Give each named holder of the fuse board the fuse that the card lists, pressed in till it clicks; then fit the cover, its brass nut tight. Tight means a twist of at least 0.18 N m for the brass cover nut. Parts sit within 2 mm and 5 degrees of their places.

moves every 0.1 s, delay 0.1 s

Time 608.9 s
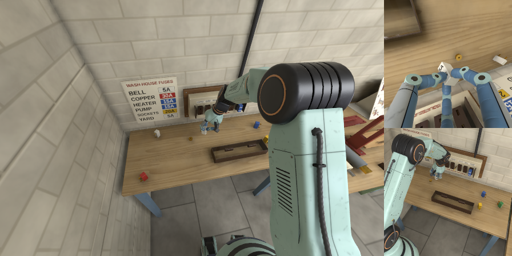C548 R525649378470595513421468552014t500489642i516506644m485505645e549539300 E497548

R556483516504532499500
R556483517505532500500
R554483519506530500500
R547485522506527501500
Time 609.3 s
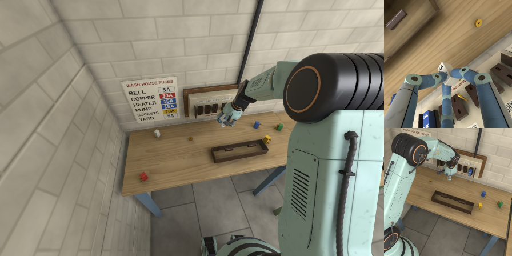C548 R550642385481594529454466582014t500489642i516506644m485505645e557535294 E497548

R536488523505521501500
R521494525503514500500
R507499525502506500500
R499501520501502500500t500518489i465487474m535486472
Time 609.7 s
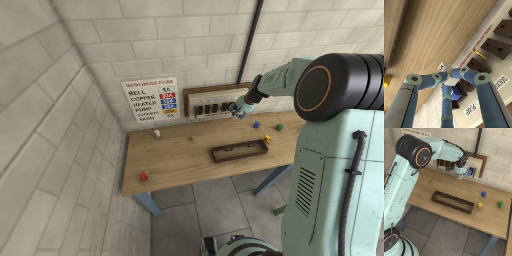C548 R566637395491591539482460590014t500489642i516506644m485505645e560536296 E497548

R498501513
R498501507
R499501502
hold
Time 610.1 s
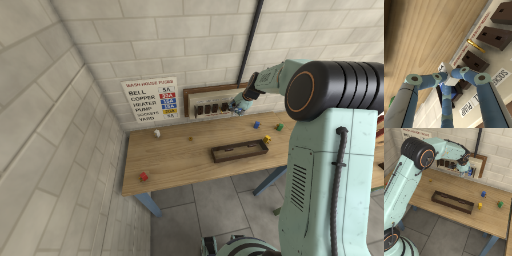C548 R566638401492591540484459590013t500490642i516507644m485506645e561540300 E497548

hold
R500499501501500499500
R499500502
R499500503502499499500
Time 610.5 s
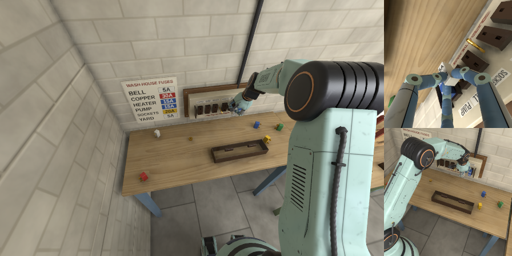C548 R566637402493591541484458589013t500490642i516507644m485506645e561540300 E497548

R499500505502499499500
R499499506
R499500507501500499500
R499500506t500517490i464487473m536486471
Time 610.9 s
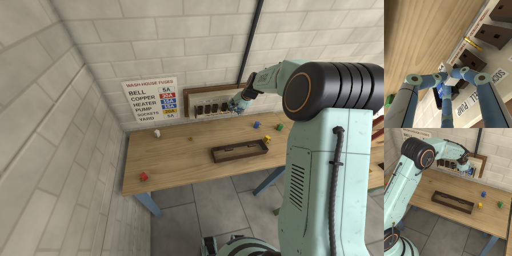C548 R566637404493590543482457588013t500490642i516507644m485506645e560540300 E497548

R499500504
hold
R500500502
hold
hold
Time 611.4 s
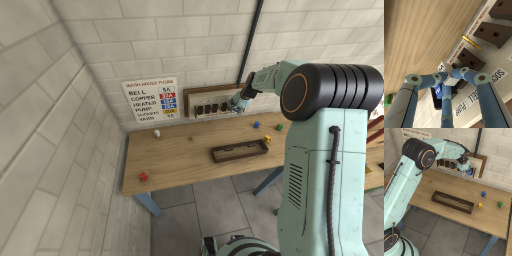C548 R565638405494590543482457588014t500489642i516507644m485506645e560541301 E497548

R499500504501500501500
R498500507503500501500
R498501509505500501500
R498501509506500501500
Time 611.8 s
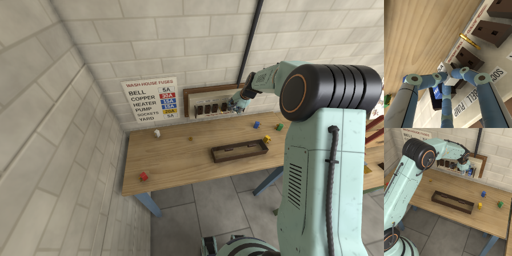C548 R565638407493589545483455587014t500489642i516507644m485505645e560542302 E497548

R499501509506500501500
R499502509505500501500t500516490i464486472m537487470
R498501507504500500500
hold
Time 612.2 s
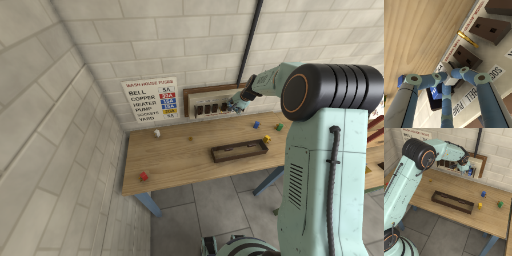C548 R565638408492586550483449584014t500489642i516506644m485505645e560542302 E497548

R498500504499500500500
R499500502496500499500
R500499499495500499500
R500499498496500499500
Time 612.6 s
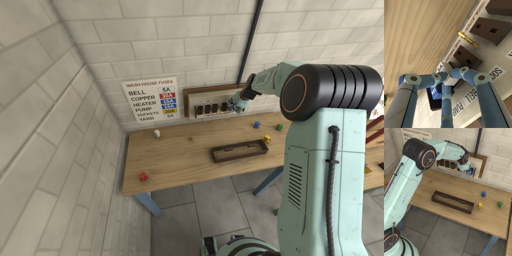C548 R565638408493588547482453586014t500489642i516506644m485505645e560542302 E497548

R500499498t500515492i464487472m538487469
R500499498499500500500
hold
hold
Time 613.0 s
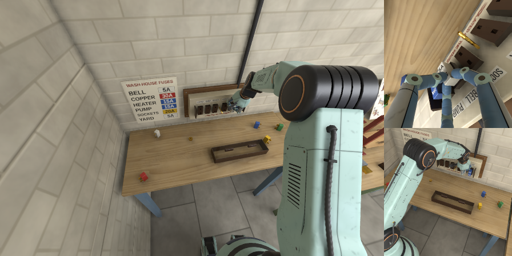C548 R565638407493590544482456588013t500490642i516507644m485506645e560542302 E497548

Rt500511494i472487481m529487479
Rt500504498i489496495m512496494
Rt500499500i501500500m499500500
Rt500497500i502502500m498502500
Rt500496500i502501500m498501500
hold
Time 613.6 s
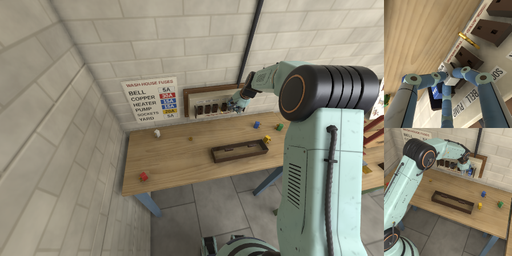C548 R565638407493590544482456588019t500487643i518508645m482507646e560542302 E497548

hold
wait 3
R500497497
R501493494
R502488489
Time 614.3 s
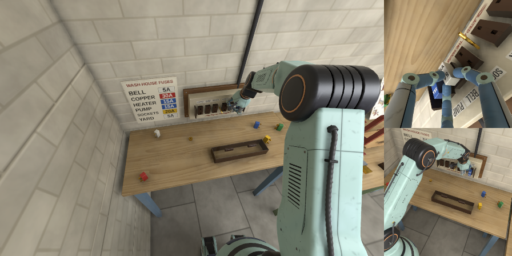C548 R565637406493590544482456588022t500485643i519509645m481508646e560542301 E497548

R502486484
R503486475t500496502i501501500m499502500
R500490468498500501500t500489503i505505501m494506501
R485496466495500503500t500486503i507506501m492507501
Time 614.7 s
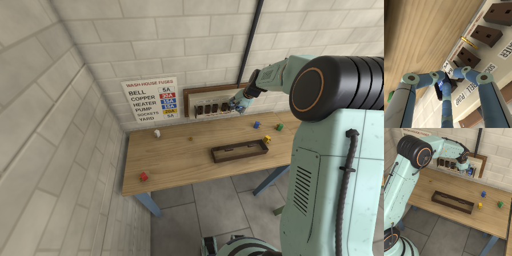C548 R566632399493589544482455588022t500484643i519509645m481508646e560535295 E497548

R468503468492500506500t500489502i507505501
R455508471488500507500t500494501
R449511473486500508500t500497501i502502500
R446512473486500507500
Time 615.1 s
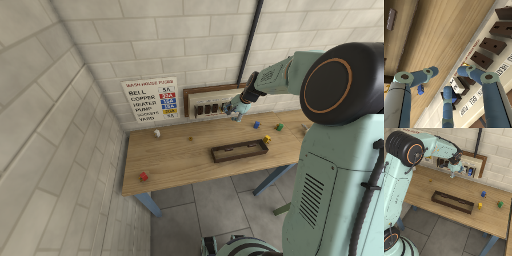C548 R554632385487593534485464592044t500471646i526514646m474514647e556530288 E497548

R445512473485499507500m500501500
R444512473485499506500
R444512473485499505500
R444512474485498504500
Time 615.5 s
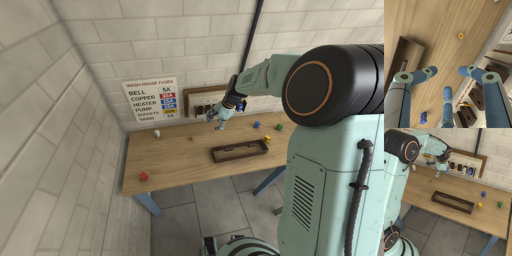C548 R530637373478596515488482598046t500469647i527515646m473515647e550531290 E497548

R444512474485497503500
R444512474485497502500
R444513473485497501500
R444513473486497500500
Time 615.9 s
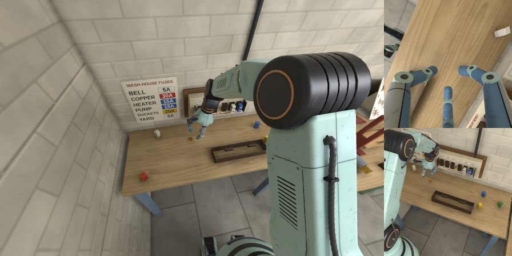C548 R506642361474596493485503599046t500469647i527516646m473516647e541535294 E497548

R445512474487497499500
R444512473487497498500
R444513473488497498500
R444513473489496498500
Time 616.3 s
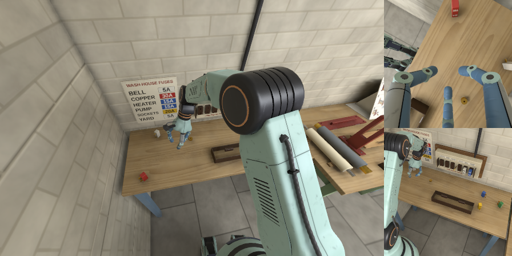C548 R482647349477593473481523595046t500469647i527516646m473516647e528543299 E497548

R444513473490496497500
R444512473492496496500
R448513473493497496500
R460518475495498498500
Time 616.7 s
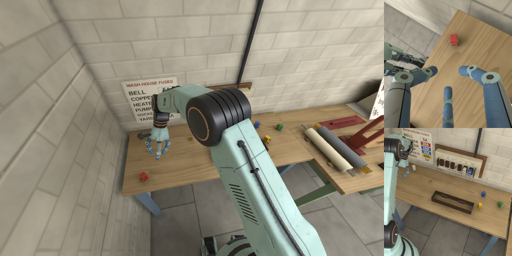C548 R458653337484589458477538590046t500469647i527516646m473516647e512555301 E497548

R473522479497499499500
R486520486
R494515491
R499508495
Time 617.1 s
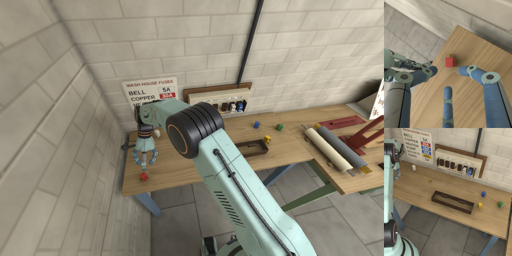C548 R445661328488587453477544587046t500469647i527516646m473516647e503564300 E497548

hold
hold
R500504498500499500500
R499509496
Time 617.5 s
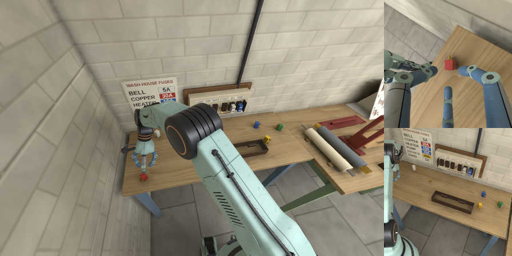C548 R444663327488587453477543587046t500469647i527516646m473516647e503564300 E497548

R498514494500499500500
R498516494500499500500
R498517494
R499515494t500506500i496497500m505497500
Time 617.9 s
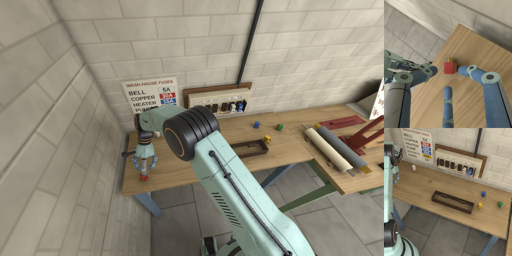C548 R444668324488587453475544587046t500469647i527516646m473516647e501566300 E497548

R499512496t500512500i490494500m510494500
R499508497t500512500m511494500
Rt500508500i490494500m510494500
Ri499499500m505497500
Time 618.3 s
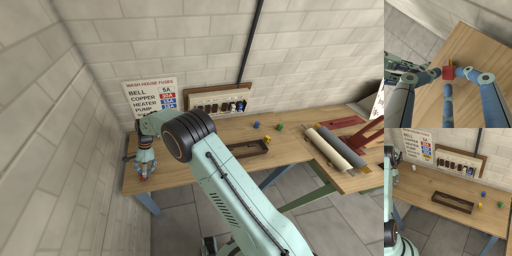C548 R443673322489587453475544587028t500479647i520511647m481511647e500568301 E497548

Rt500507497i493496497m506496497
Rt500519490i479488487m519489487
Rt500528483i467481475m529483475
R500497500t500529481i465477470m528484475
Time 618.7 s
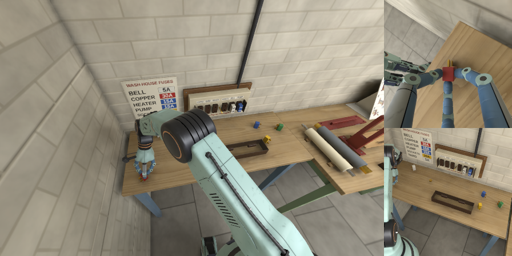C548 R443673322488587453475543587017t500482646i517512646m490506644e500568301 E497548

R500492500t500525484i468478473m525486479
R500481500t500519490i474480481m518490487
R503471502500502500500t500518490i475480481
R514469510501511497500
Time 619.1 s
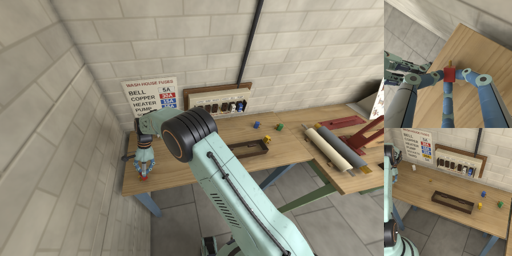C548 R443670322488587453475543587014t500485645i516512646m491505643e501566300 E497548

R527473520502521494500t500518490i475479481m518491487
R539478530504531492500
R545482534505536492500t500521488i472477477m521489484
R547484536505538492500t500524486i469476474m524488481
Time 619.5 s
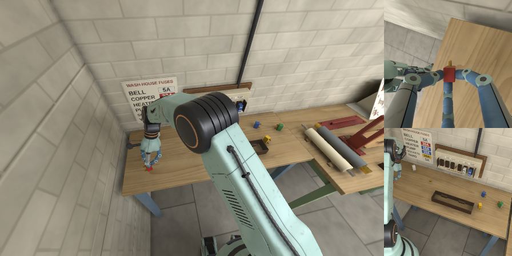C548 R454658330482590460505541591015t500484645i516512646m492505643e511554298 E497548

R548484536505539493500t500526483i466474469m527486477
R547484536505539495500
R547484535506539496500t500526484
R546485535506539497500m527487478
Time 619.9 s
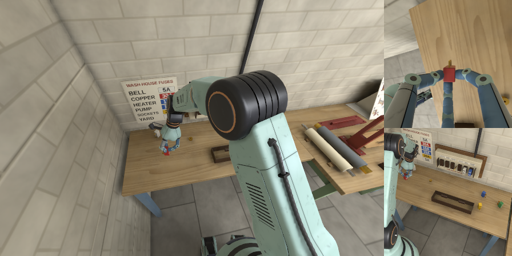C548 R474651346474594480559532574014t500485645i516512646m492505643e525542296 E497548

R546485535506539498500
R547485535506539499500
R546485535506538501500i467473469
R546485536507538503500
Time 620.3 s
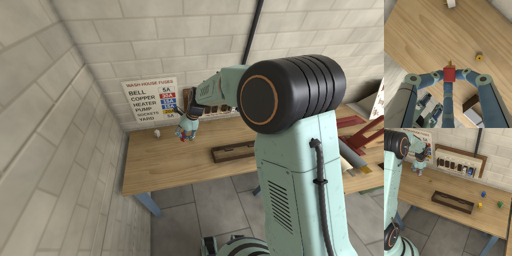C548 R495645362472596505592525530014t500485645i516512646m492505643e537535292 E497548

R546485537508537504500
R539488534507531504500
R529490533505525503500
R516495532503515502500i466473468m527488478
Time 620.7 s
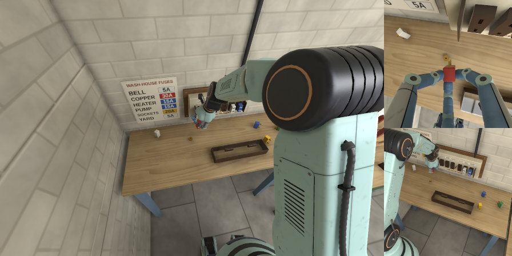C548 R514639378476593529594530482014t500485645i516512646m492505643e544531290 E497548

R504500529502507501500
R499502521t500523486i468473470m524490481
R498501513t500519490i473475477m519494487
R499500506t500517491i475476479m518495489
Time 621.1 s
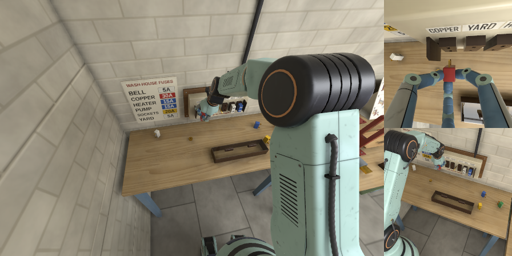C549 R518638390478591534589533469014t500485645i517512646m492505643e545535295 E497548

R499500502501500500500
Rm517495489
hold
hold
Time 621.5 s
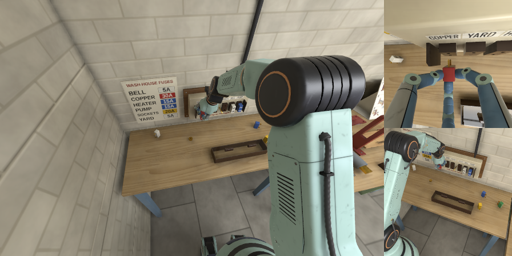C548 R518638392478591535589533469014t500484645i517511646m493505643e544536296 E497548

R500500501499500499500
R499499502498501499500i474476478m516495490
R497499504497502499500
R497500506496502498500
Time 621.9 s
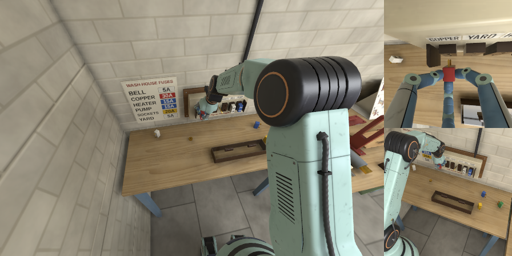C548 R517637392480592534589532468014t500484645i517511646m493505643e544537296 E497548

R498500507497501498500
R498500507
R498500506t501519490i473476477m515496491
R499500504
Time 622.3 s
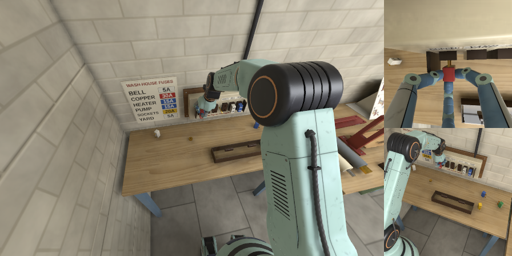C548 R517638395482594531590528466014t500484645i517511646m493505643e543540299 E497548

R499499503500500500500t501522488i470474473m519494488
Rt501524486i468473469m522492485
Rt501527483i465472464m524490482
Rt501527483
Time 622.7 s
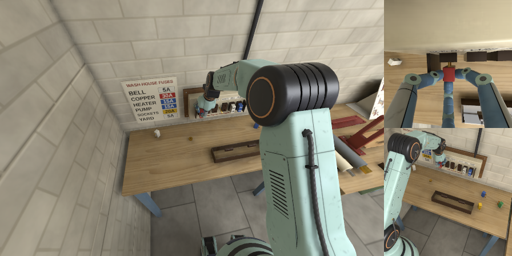C548 R516638396482594530590528465014t500484645i517511646m493505643e542541300 E497548

R500500502t501527483
R499500504502500500500t501527483i466472465m524491482
R499501507503500501500
R498502508505500501500
R498502509507500501500
R498501510507500501500
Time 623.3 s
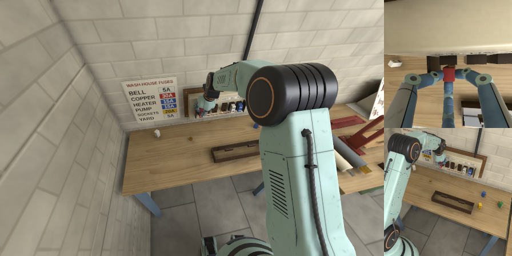C548 R516638397482593533589530466014t500484645i517511646m492506643e542541301 E497548

R499501510505500501500
R499502508504500501500t501526483i466471464m524491484
Rt500527482i466478471m526483477
R499501505499500500500
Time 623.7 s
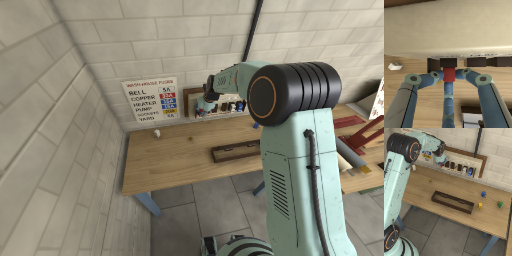C548 R516638399480590538589533468015t500485645i516512646m492506642e543540300 E497548

R499500503496500499500
R500500500495501499500
R501499499496501500500
R501499498
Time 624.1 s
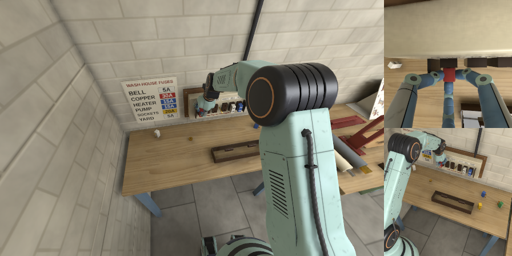C548 R516638398481592534590530467014t500485645i516512646m492506642e542541300 E497548

hold
hold
Rt500514492i480487488m514491490
Rt500501500i499500500m501500500
Rt500498500i502501500m498501500
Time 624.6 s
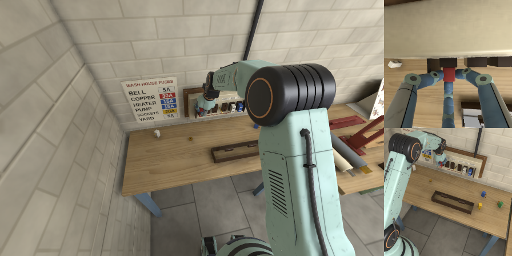C549 R516638398482593532589529466014t500484645i517512646m493505642e542541301 E497548

Rt500496500i503502500m496502500
hold
hold
Ri499500500
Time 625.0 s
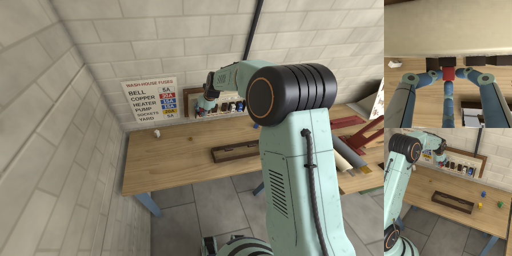C548 R516638398481593532589530466021t500481645i520513646m490507642e542541300 E497548

hold
hold
Rt500498500
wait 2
R499496498t500497500
R500492495
R502488490
R505486485t500499501
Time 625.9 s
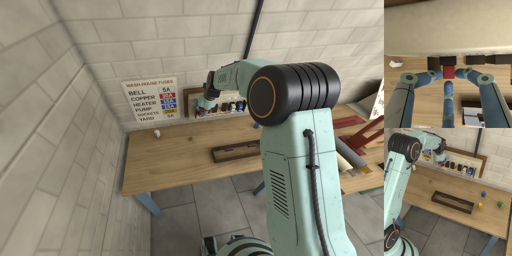C548 R517636397481593532589530466022t500479645i519513646m489507642e543540299 E497548

R508486477499499499500t500501501m498502501
R513489471499497498500t500493501i506502500m489506503
R527497477497490493500t500492501i507503500m487507504
R541505487495483489500t500492501i507502500m488506503
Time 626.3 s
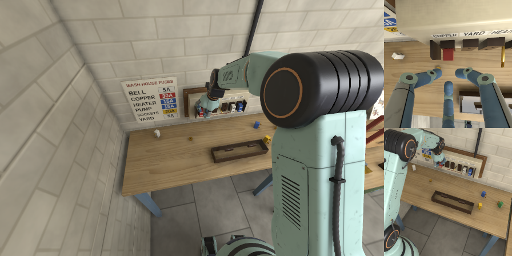C548 R520631387482593531590528468026t500478646i520513646m487509643e545532291 E497548

R552511497493476487500m492504501
R557514502491473486500m496502501
R560516503490472486500t500499500
R561516504489472488500m499500501
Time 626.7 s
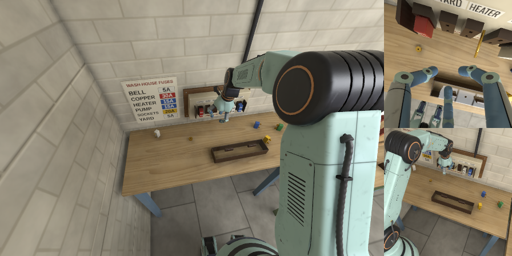C548 R541634384491598518599510498044t500470647i526515646m475515646e551535294 E497548

R561516504488472490500m499500500
R561516504488472491500
R560516503488472493500
R560516503487473494500
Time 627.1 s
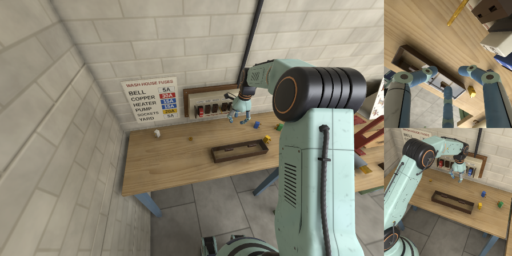C548 R564640384500600501594500534046t500469647i527515646m473515647e559545305 E497548

R560516503487473496500
R561517503487473497500
R559517503488475498500
R556518502489477499500
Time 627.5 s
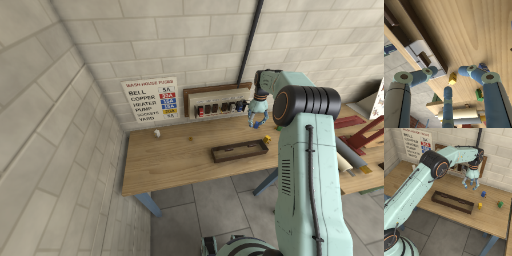C548 R594648385510598482569506572046t500469647i527516646m473516646e570562315 E497548

R545522499492482500500
R530525496495488500500
R515521496
R506516496
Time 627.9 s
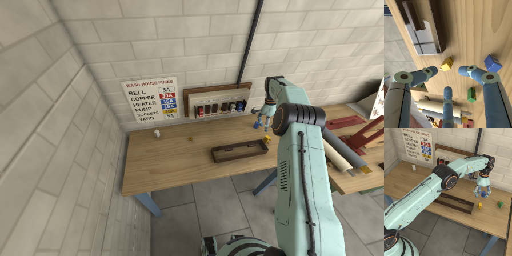C548 R614657384515595473547517587046t500469647i527516646m473516646e578578319 E497548

R502509498500500499500
hold
hold
hold
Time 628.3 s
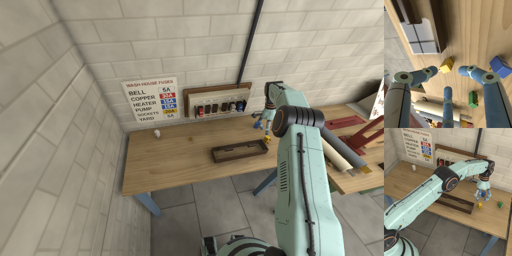C548 R616662383516595473546517587046t500469647i527516646m473516646e579580320 E497548

R500504499500499500500
R501510497500498500500
R502515496500498500500
R502517497500498500500
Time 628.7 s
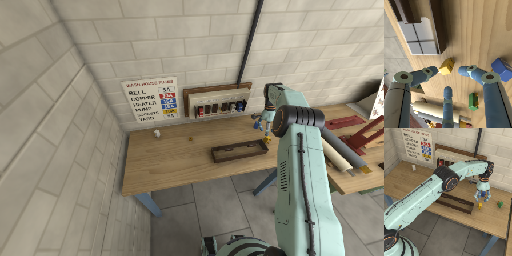C548 R616665382517595473544517588046t500469647i527516646m473516646e579580320 E497548

R502518497
R502516497t500506500i495497500m505497500
R502512497t500512500i490494500m510494500
R501508498t500512500i490494500m510494500
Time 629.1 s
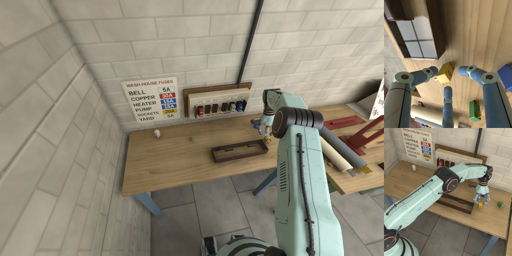C548 R617672381517595474543517589041t500472647i525514647m475514647e580581320 E497548

R500504499t500510500i490494500m510494500
Rt500508497i490494496m510494496
Rt500518490i479488486m523487485
Rt500527482i470483474m533480472
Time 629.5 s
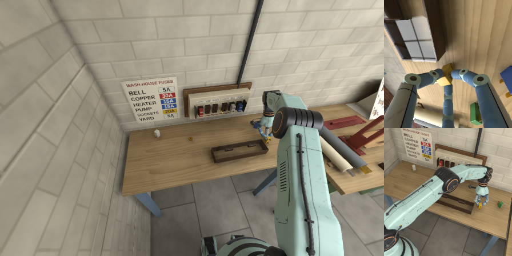C548 R617673380517595474543517589019t500482647i512507645m484511647e580582320 E497548

Rt500527482m532477472
R500496500t500524485i478487482m528477476
R500491500t500518490i484491489m521480484
R500481500t500517490i485491489m520480484
